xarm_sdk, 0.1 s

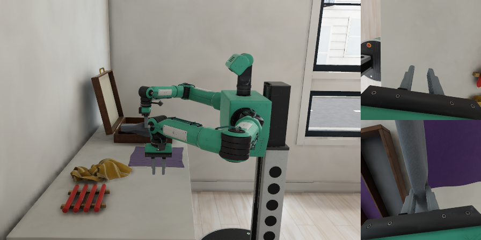R 585 -282 144, 0 1 -100, 0 100 1, 21. L 475 371 124, 0 0 -100, 100 0 0, 30. Base. Camera 409 1645 686, -2 -97 -25, -100 1 2
right.set_servo_cartesian([584.8, -281.7, 144.3, 179.4, 0.0, -180.0])
right.set_gripper_position(166)
left.set_servo_cartesian([475.0, 370.7, 123.9, 179.9, 0.0, 90.1])
left.set_gripper_position(228)
base.move(0.0, 0.0, 0.0)

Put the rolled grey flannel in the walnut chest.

right.set_servo_cartesian([584.4, -281.6, 144.9, 179.4, 0.0, -180.0])
right.set_gripper_position(143)
left.set_servo_cartesian([474.7, 370.9, 124.0, 179.9, 0.1, 90.1])
base.move(1.9, -8.3, 0.0)
